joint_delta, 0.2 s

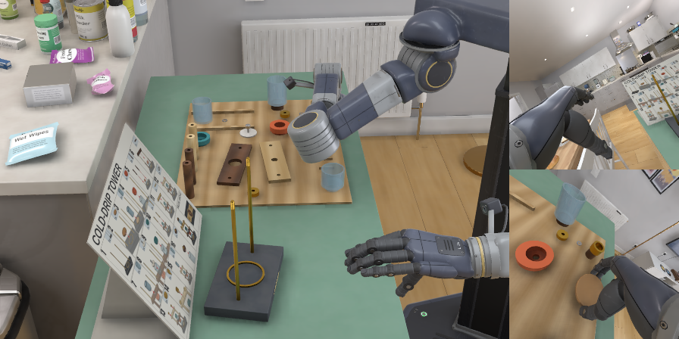R joints 40 68 102 114 -67 -52 3, -76 -529 37, 0 0 -100, -94 -35 0, 64, tips 16 5 125, 24 83 125, 7 84 125, -10 42 56, -22 41 51. L joints 6 73 -39 43 102 -48 -51, 712 -67 289, 26 -68 -69, -43 56 -71, 96, tips 15 12 123, 21 -106 124, 4 -106 125, -13 -107 122, -28 -104 102. Torso joints 517. Base. Camera 1501 203 1013, -72 -44 -54, -50 86 -3

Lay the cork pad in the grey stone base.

R509532465517467479484485t500512500i500494500m500494499r500502499l500500500 B500500500
